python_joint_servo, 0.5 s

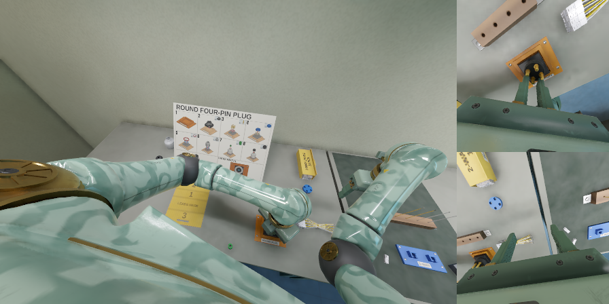R joints 40 -16 19 87 87 155 80, 504 -240 127, 0 0 -100, 25 -97 0, 70. L joints 49 9 -84 103 87 -121 102, 298 -27 58, -1 0 -100, -47 -88 0, 17. Torso joints 389. Base. Head 28 50. Camera 116 36 621, 56 30 -77, 47 -88 0
right.servo_j([0.690, -0.287, 0.335, 1.525, 1.519, 2.709, 1.390])
right.gripper.move(0.070)
left.servo_j([0.864, 0.152, -1.460, 1.801, 1.525, -2.105, 1.781])
left.gripper.move(0.017)
torso.move(0.389)
base.move(0.000, 0.000, 0.000)
head.move(0.494, 0.879)

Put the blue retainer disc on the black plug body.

right.servo_j([0.700, -0.277, 0.089, 1.199, 2.040, 2.269, 2.057])
right.gripper.move(0.054)
left.servo_j([0.935, 0.200, -1.456, 1.918, 1.653, -2.176, 1.869])
torso.move(0.388)
